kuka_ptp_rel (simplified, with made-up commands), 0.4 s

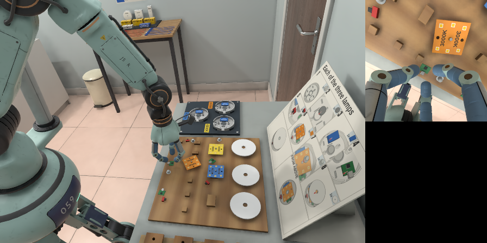R joints -24 28 119 -8 26 116, 361 176 44, 0 0 -100, 10 -99 0, 24, tips 0 -20 147, 17 10 147, -18 10 146. Torso joints 264. Base. Camera 592 -345 617, -24 75 -61, 97 20 -14

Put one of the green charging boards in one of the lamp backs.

PTP_REL {A1 0.12, A2 -0.16, A3 0.74, A4 -0.10, A5 -0.59, A6 0.59}
